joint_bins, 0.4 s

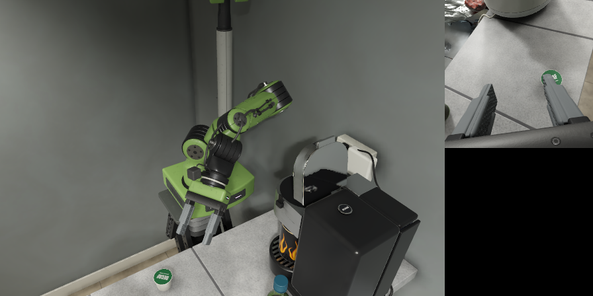R joints 133 -51 72 122 -37 10 -137, 400 -210 1276, 39 -64 -66, -85 -52 0, 61. Torso joints 381. Camera 922 -434 1897, -72 42 -55, 51 86 -1

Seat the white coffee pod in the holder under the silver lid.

171 97 158 129 132 109 166 165 129
